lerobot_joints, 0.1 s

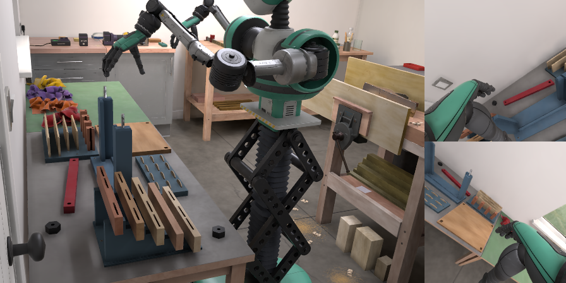R joints -48 42 103 115 94 -105 -24, 138 -578 414, 0 0 -100, 100 0 0, 96, tips 15 -12 123, 21 106 124, 4 106 125, -13 107 122, -28 104 102. L joints 86 7 -63 82 45 -99 60, 542 -60 420, 0 0 -100, -100 0 0, 96, tips 15 12 123, 21 -106 124, 4 -106 125, -13 -107 122, -28 -104 102. Torso joints 354. Base. Camera 852 1325 737, -39 -85 -36, -92 40 6
{"right_j1.pos": -48.0, "right_j2.pos": 41.6, "right_j3.pos": 103.3, "right_j4.pos": 114.6, "right_j5.pos": 94.3, "right_j6.pos": -105.0, "right_j7.pos": -23.5, "right_grip.pos": 100, "right_thumb_x.pos": 14.9, "right_thumb_y.pos": -12.0, "right_thumb_z.pos": 123.1, "right_index_x.pos": 21.1, "right_index_y.pos": 105.6, "right_index_z.pos": 124.2, "right_middle_x.pos": 3.9, "right_middle_y.pos": 106.3, "right_middle_z.pos": 125.3, "right_ring_x.pos": -12.5, "right_ring_y.pos": 106.7, "right_ring_z.pos": 121.6, "right_little_x.pos": -28.1, "right_little_y.pos": 104.4, "right_little_z.pos": 102.2, "left_j1.pos": 86.5, "left_j2.pos": 7.2, "left_j3.pos": -63.2, "left_j4.pos": 81.8, "left_j5.pos": 45.0, "left_j6.pos": -99.2, "left_j7.pos": 60.4, "left_grip.pos": 100, "left_thumb_x.pos": 15.0, "left_thumb_y.pos": 12.0, "left_thumb_z.pos": 123.1, "left_index_x.pos": 21.1, "left_index_y.pos": -105.6, "left_index_z.pos": 124.2, "left_middle_x.pos": 4.0, "left_middle_y.pos": -106.2, "left_middle_z.pos": 125.3, "left_ring_x.pos": -12.6, "left_ring_y.pos": -106.9, "left_ring_z.pos": 121.5, "left_little_x.pos": -28.1, "left_little_y.pos": -104.4, "left_little_z.pos": 102.2, "t1.pos": 353.5, "forward.pos": 0.0, "left.pos": 0.0, "turn_left.pos": 0.0}

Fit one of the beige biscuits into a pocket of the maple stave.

{"right_j1.pos": -48.0, "right_j2.pos": 41.5, "right_j3.pos": 103.5, "right_j4.pos": 115.2, "right_j5.pos": 94.4, "right_j6.pos": -105.1, "right_j7.pos": -23.1, "right_grip.pos": 100, "right_thumb_x.pos": 14.9, "right_thumb_y.pos": -12.0, "right_thumb_z.pos": 123.1, "right_index_x.pos": 21.1, "right_index_y.pos": 105.6, "right_index_z.pos": 124.3, "right_middle_x.pos": 3.9, "right_middle_y.pos": 106.3, "right_middle_z.pos": 125.3, "right_ring_x.pos": -12.6, "right_ring_y.pos": 106.7, "right_ring_z.pos": 121.6, "right_little_x.pos": -28.1, "right_little_y.pos": 104.3, "right_little_z.pos": 102.2, "left_j1.pos": 86.3, "left_j2.pos": 7.7, "left_j3.pos": -63.1, "left_j4.pos": 82.3, "left_j5.pos": 45.0, "left_j6.pos": -99.2, "left_j7.pos": 60.4, "left_grip.pos": 100, "left_thumb_x.pos": 15.0, "left_thumb_y.pos": 12.0, "left_thumb_z.pos": 123.1, "left_index_x.pos": 21.1, "left_index_y.pos": -105.6, "left_index_z.pos": 124.2, "left_middle_x.pos": 4.0, "left_middle_y.pos": -106.2, "left_middle_z.pos": 125.3, "left_ring_x.pos": -12.6, "left_ring_y.pos": -106.9, "left_ring_z.pos": 121.5, "left_little_x.pos": -28.1, "left_little_y.pos": -104.4, "left_little_z.pos": 102.2, "t1.pos": 353.5, "forward.pos": 3.0, "left.pos": -24.8, "turn_left.pos": -1.4}
